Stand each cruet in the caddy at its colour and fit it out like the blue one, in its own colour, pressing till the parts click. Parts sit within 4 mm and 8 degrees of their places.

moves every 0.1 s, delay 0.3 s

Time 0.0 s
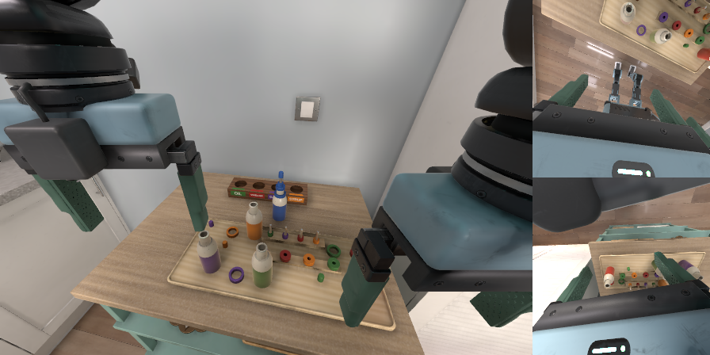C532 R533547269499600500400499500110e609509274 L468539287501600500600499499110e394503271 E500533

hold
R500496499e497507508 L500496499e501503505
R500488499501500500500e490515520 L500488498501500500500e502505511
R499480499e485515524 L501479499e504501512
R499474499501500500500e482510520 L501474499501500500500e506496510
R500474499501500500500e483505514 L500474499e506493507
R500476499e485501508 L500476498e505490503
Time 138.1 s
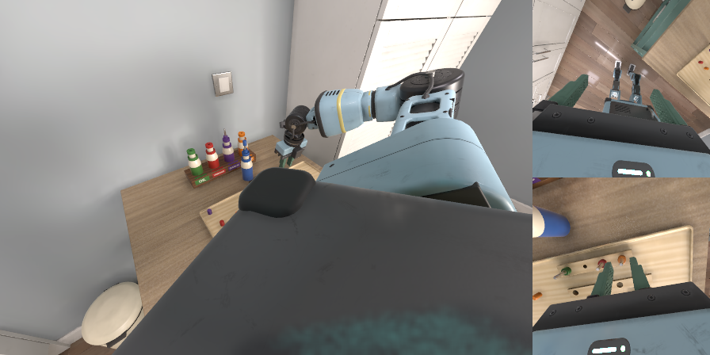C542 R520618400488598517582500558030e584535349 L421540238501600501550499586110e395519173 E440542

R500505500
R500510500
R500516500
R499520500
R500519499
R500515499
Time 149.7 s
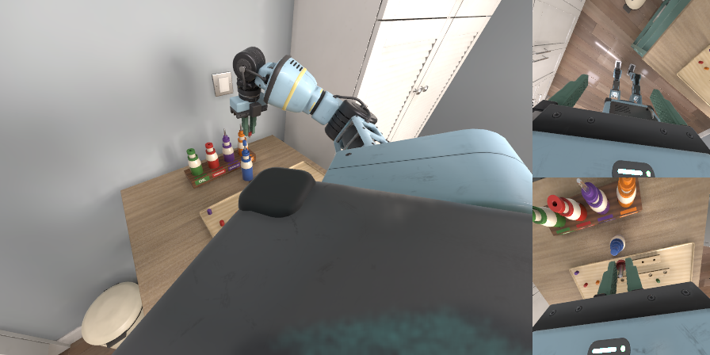C542 R483581400492599511581501558016e554556363 L421540238501600501550499586110e395519173 E440542

R451507514
R456507513
R462507511
R470508508
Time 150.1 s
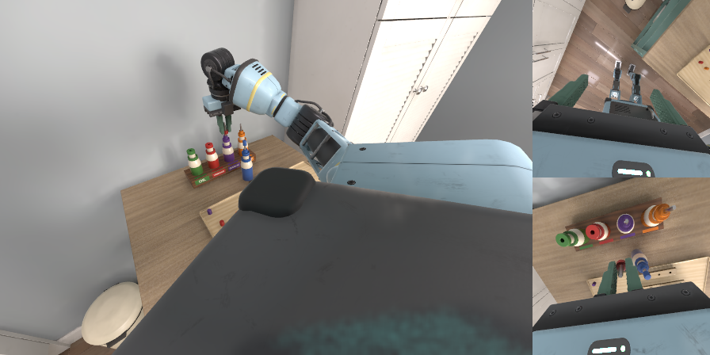C542 R459583406492599510581500558016e523558363 L421540238501600501550499586110e395519173 E440542

R479509507
R487509505
R494506503
R498504501
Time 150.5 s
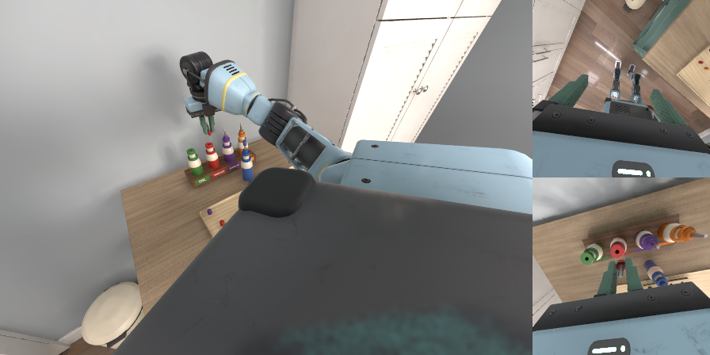C542 R446586410492599510581500558016e509555360 L421540238501600501550499586110e395519173 E440542

hold
hold
hold
hold
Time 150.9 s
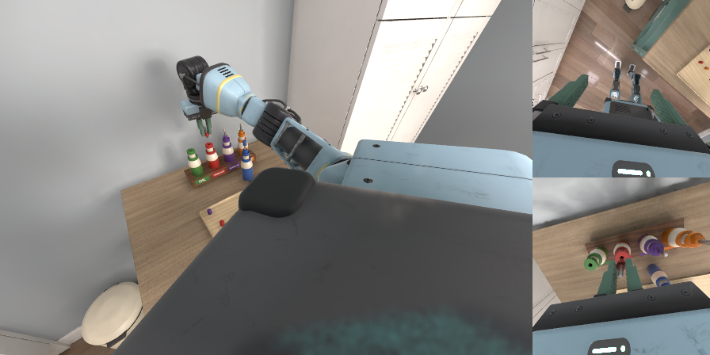C542 R444588410492599511581500558016e507555359 L421540238501600501550499586110e395519173 E440542

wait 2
R500507500
R500513500
R501517500
R501517500
R500516500
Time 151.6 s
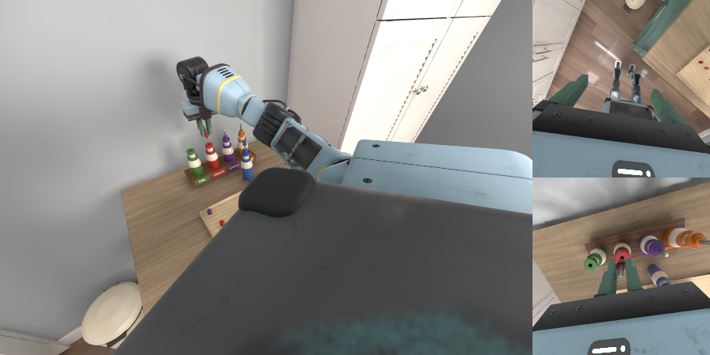C542 R444589410492599511581500558016e507556359 L421540238501600501550499586110e395519173 E440542

R500516500
R500515500
R500515500
R500516500
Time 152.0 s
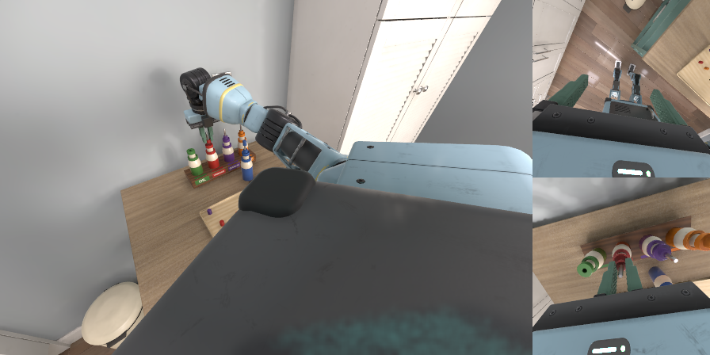C542 R444596410492599511581500558016e508560359 L421540238501600501550499586110e395519173 E440542

hold
hold
hold
R501507501
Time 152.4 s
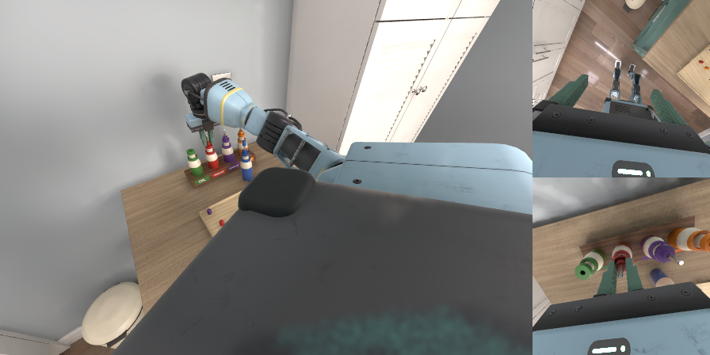C541 R443599411491599512582500558017e508561360 L421540238501600501550499586110e395519174 E440542

R501502501499500499510
R500501501499500499508
R500501500
hold
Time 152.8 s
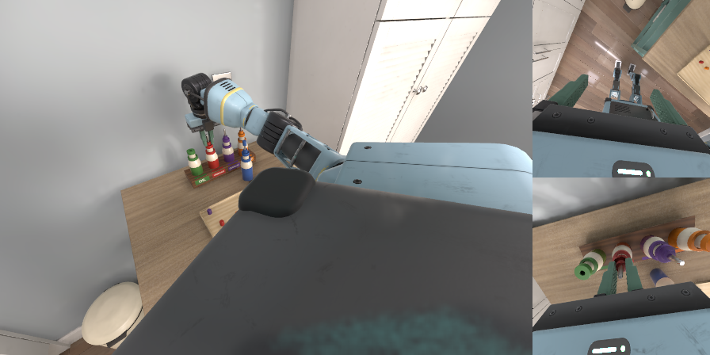C541 R444598411491599512581500558016e509561360 L421540238501600501550499586110e395519173 E440542

R500500500
R500496500
R499491501
R498489503
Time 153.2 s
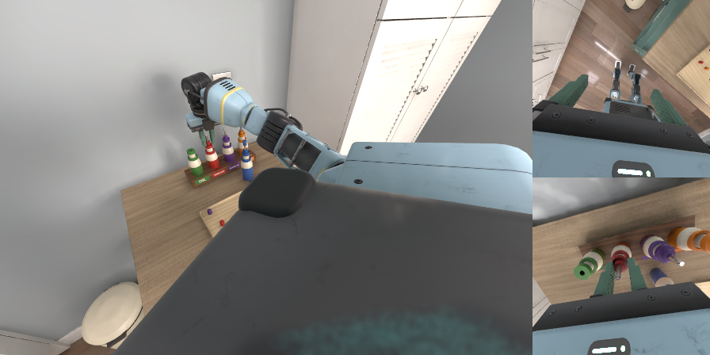C542 R444598410492599511581500558024e509561359 L421540238501600501550499586110e395519173 E440542

R497491504
R498495503
hold
hold
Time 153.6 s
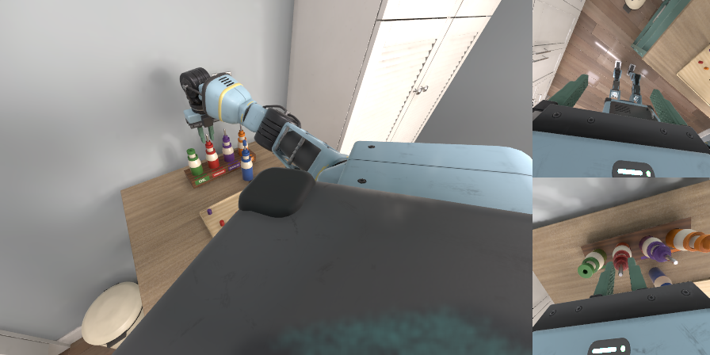C542 R443595411492599511581500558024e508559359 L421540238501600501550499586110e395519173 E440542

R500500500501500500476
hold
hold
hold
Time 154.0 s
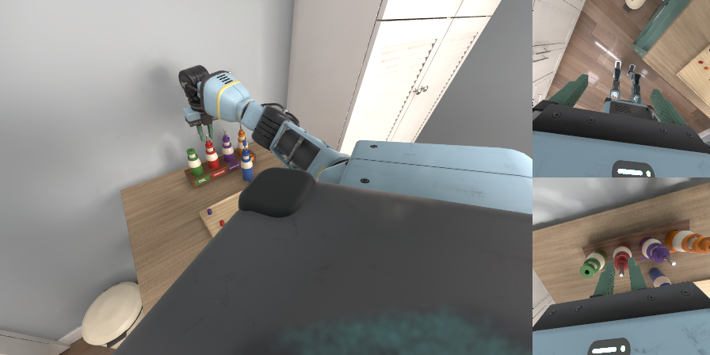C542 R443594412492599511581500558022e506557359 L421540238501600501550499586110e395519173 E440542

R500501500
R500504500
R500509501
R500514501
R500519501
R500524501
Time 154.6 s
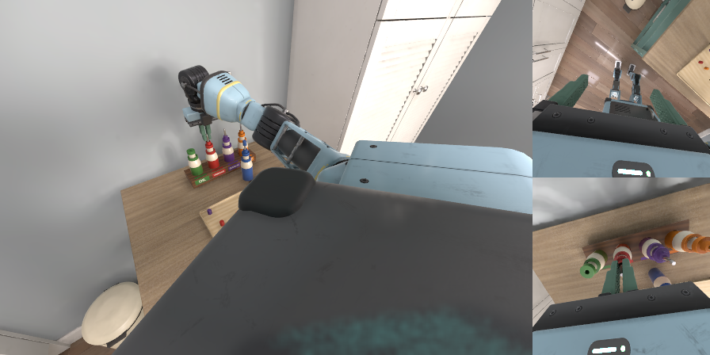C542 R443594412492599512581500558007e506558359 L421540238501600501550499586110e395519173 E440542

R500525501
hold
hold
R500522502
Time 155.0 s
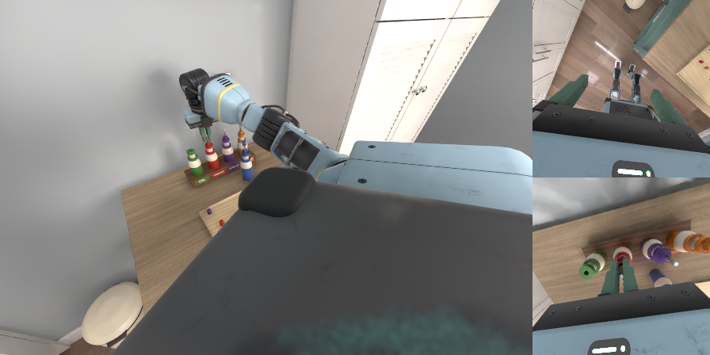C541 R442596412491599513581500558007e506559360 L421540238501600501550499586110e395519174 E440542

hold
R500520502
R500512502
R500503502498500499517
R500501501
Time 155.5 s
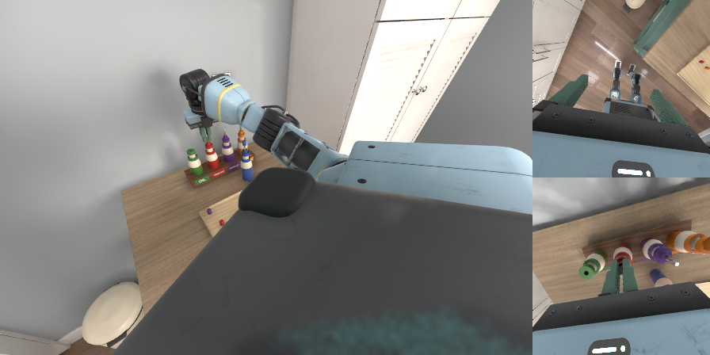C541 R442596412491599513581500558007e506559360 L421540238501600501550499586110e395519174 E440542

R500501501
hold
R500500499501500500506
R499495499
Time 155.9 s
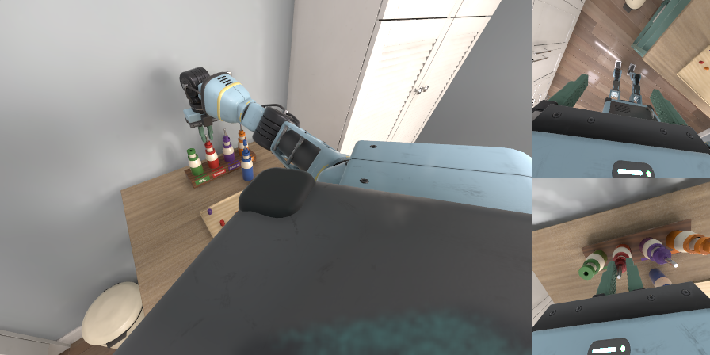C542 R443595412492599511582500558024e507558359 L421540238501600501550499586110e395519173 E440542

R500489500
R501478500
R504471498
R513473491
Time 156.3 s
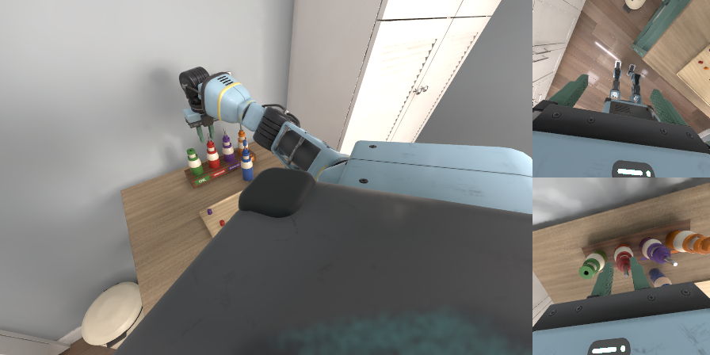C542 R443594412492599512581500558030e507557359 L421540238500600501550499586110e395519173 E440542

R525483484501501501500
R535494479
R540502475501500501500
R543507472502499501500e563507507
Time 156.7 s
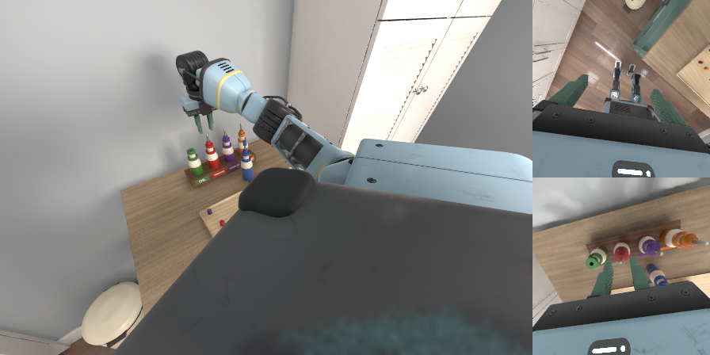C542 R447582409491599512582500558030e514555362 L421540238501600501550499586110e396519173 E440542

R544509471502499501500e565499503
R545513470501500501500
R544515471501500502500
R541522473501500502500
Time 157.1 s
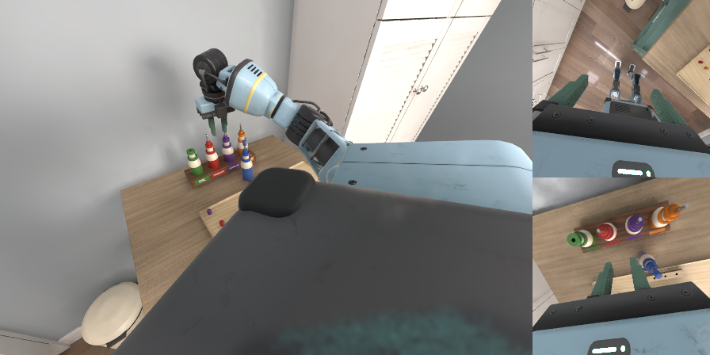C542 R461582400489598516582499558030e532559364 L421540238501600501550499586110e395519173 E440542

R538529475501500502500
R532537479
R525541483501500501500
R517542488501500502500
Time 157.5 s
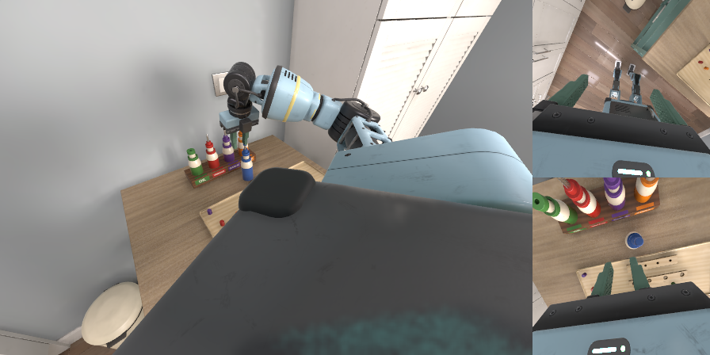C542 R481590387487597520582500558030e565552360 L421540238501600501550499586110e395519173 E440542

R511539492
R506533496500499501500
R502527498
R501518499501500500500
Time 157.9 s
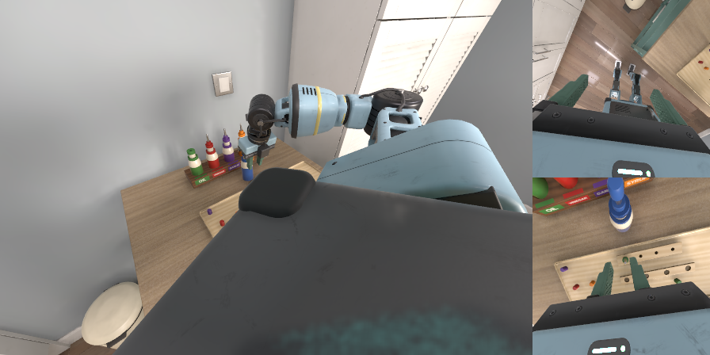C542 R490605381485596522582500557030e574546356 L421540238501600501550499586110e395519173 E440542

R501511500
R500505500
hold
hold
